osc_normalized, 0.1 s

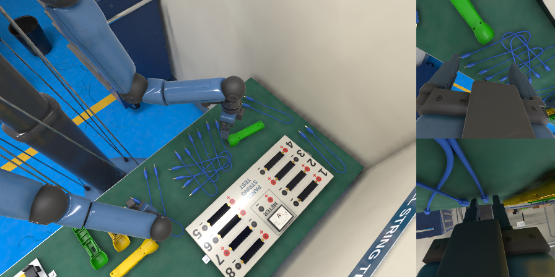R 269 -60 23, -74 -5 -67, 6 -100 1, 27. L 418 392 150, 0 0 -100, 25 -97 0, 94. Base. Camera 617 -48 1011, -24 36 -90, 84 55 -1

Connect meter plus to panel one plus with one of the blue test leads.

[-0.001, 0.001, -0.006, 0.000, 0.000, 0.000, 0.49, 0.000, 0.000, 0.000, 0.000, 0.000, 0.000, -1.00, 0.000, 0.000, 0.000]
